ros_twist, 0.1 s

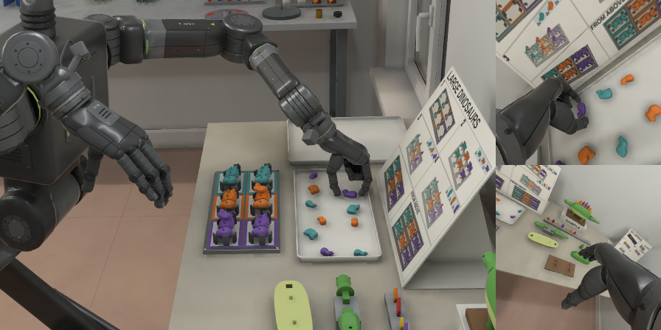R 357 -398 312, 0 0 -100, 100 0 0, 96, tips 15 -12 123, 21 106 124, 4 106 125, -13 107 122, -28 104 102. L 603 173 19, 0 0 -100, -98 -19 0, 22, tips 15 -21 124, 15 -72 126, 6 -44 74, -10 -41 66, -22 -39 60. Base. Camera 779 -1266 827, -24 86 -46, 97 25 -4

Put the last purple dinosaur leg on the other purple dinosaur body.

right_twist: {linear: {x: 0.000, y: 0.000, z: 0.000}, angular: {x: 0.00, y: 0.00, z: 0.00}}
right_gripper: {position: 0.096}
right_thumb: {thumb_x: 0.000, thumb_y: 0.000, thumb_z: 0.000}
right_index: {index_x: 0.000, index_y: 0.000, index_z: 0.000}
right_middle: {middle_x: 0.000, middle_y: 0.000, middle_z: 0.000}
right_ring: {ring_x: 0.000, ring_y: 0.000, ring_z: 0.000}
right_little: {little_x: 0.000, little_y: 0.000, little_z: 0.000}
left_twist: {linear: {x: 0.000, y: 0.000, z: 0.000}, angular: {x: 0.00, y: 0.00, z: 0.00}}
left_gripper: {position: 0.015}
left_thumb: {thumb_x: 0.000, thumb_y: 0.000, thumb_z: 0.000}
left_index: {index_x: 0.000, index_y: 0.000, index_z: 0.000}
left_middle: {middle_x: 0.000, middle_y: 0.000, middle_z: 0.000}
left_ring: {ring_x: 0.000, ring_y: 0.000, ring_z: 0.000}
left_little: {little_x: 0.000, little_y: 0.000, little_z: 0.000}
cmd_vel: {linear: {x: 0.000, y: 0.000}, angular: {z: 0.00}}
